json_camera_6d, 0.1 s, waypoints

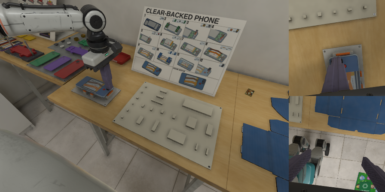R 367 89 36, 0 70 72, 88 34 -33, 128. L -148 -43 587, 0 69 72, -47 64 -61, 0. Base. Head 28 46. Camera 1287, 0 -70 -72
{"right": {"position": [0.367, 0.089, 0.036], "rotation": [0.470, -0.634, 0.614, 0.883, 0.337, -0.327], "gripper": 0.128}, "left": {"position": [-0.148, -0.043, 0.587], "rotation": [0.884, 0.337, -0.324, -0.467, 0.637, -0.613], "gripper": 0.000}, "base": [0.000, 0.000, 0.000], "head": [0.489, 0.801]}

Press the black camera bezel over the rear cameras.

{"right": {"position": [0.367, 0.088, 0.037], "rotation": [0.470, -0.633, 0.616, 0.883, 0.336, -0.328], "gripper": 0.128}, "left": {"position": [-0.148, -0.058, 0.572], "rotation": [0.882, 0.344, -0.322, -0.471, 0.634, -0.614], "gripper": 0.000}, "base": [0.000, 0.000, 0.000], "head": [0.479, 0.796]}
